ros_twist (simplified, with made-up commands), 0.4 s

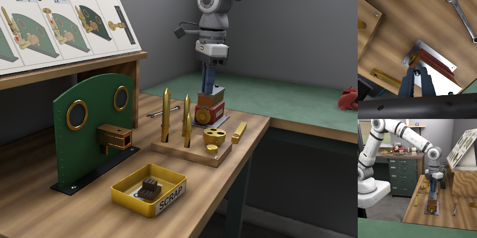R 621 -36 925, 0 0 -100, 77 -64 0, 11. Camera 205 720 1132, 52 -79 -33, -82 -57 6

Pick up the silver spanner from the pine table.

twist: {linear: {x: -0.001, y: -0.001, z: 0.003}, angular: {x: 0.00, y: 0.00, z: 0.00}}
gripper: {position: 0.024}
